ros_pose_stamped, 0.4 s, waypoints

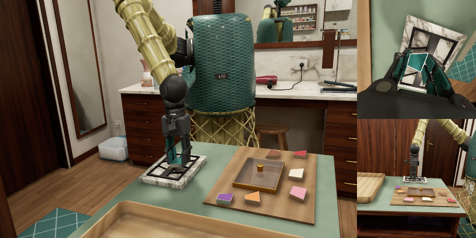R 685 -185 62, 0 0 -100, -37 -93 0, 38. Base. Camera 1572 -104 464, -95 -8 -29, -6 100 -7
pose: {position: {x: 0.6852, y: -0.1852, z: 0.0622}, orientation: {x: -0.982, y: 0.188, z: -0.001, w: 0.002}}
gripper: {position: 0.0378}
base: {forward: 0.0000, left: 0.0000, turn_left: 0.000}

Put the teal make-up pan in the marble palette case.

pose: {position: {x: 0.6873, y: -0.1816, z: 0.0611}, orientation: {x: -0.982, y: 0.187, z: 0.000, w: -0.002}}
gripper: {position: 0.0224}
